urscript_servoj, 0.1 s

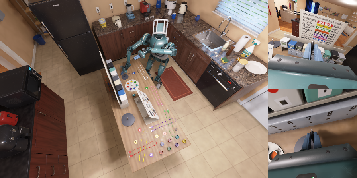R joints 71 26 -79 65 33 -71 76, 688 -246 56, 58 -32 -75, -48 -88 1, 11. L joints 127 28 -105 99 47 -44 81, 603 6 466, 90 -39 -19, -40 -92 1, 11. Torso joints 384. Base. Camera 1430 768 1508, -37 -39 -84, -63 77 -8
servoj([1.2308, 0.4583, -1.3844, 1.1408, 0.5737, -1.2371, 1.3236]) # right
rq_move(230) # right
servoj([2.2137, 0.4833, -1.8381, 1.7299, 0.8163, -0.7657, 1.4108]) # left
rq_move(230) # left
set_torso([0.384])
set_base([0.000, 0.000, 0.0000])

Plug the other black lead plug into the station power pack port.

servoj([1.2312, 0.4567, -1.3836, 1.1338, 0.5745, -1.2325, 1.3196]) # right
rq_move(255) # right
servoj([2.2122, 0.4831, -1.8379, 1.7312, 0.8139, -0.7674, 1.4132]) # left
rq_move(255) # left
set_base([0.000, 0.000, 0.0002])
